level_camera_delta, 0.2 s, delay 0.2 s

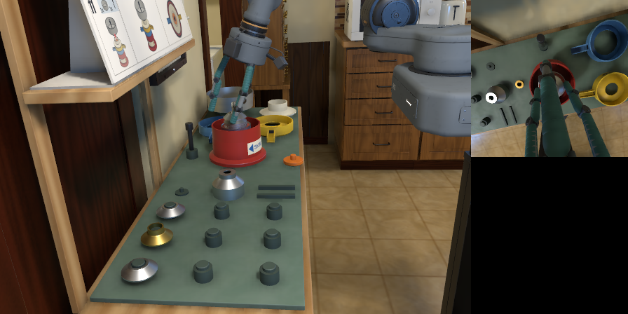R -37 300 1045, -35 94 4, -35 -17 92, 67. Camera 434, -2 38 93, 100 6 0

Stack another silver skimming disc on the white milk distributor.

R500508500500500500488
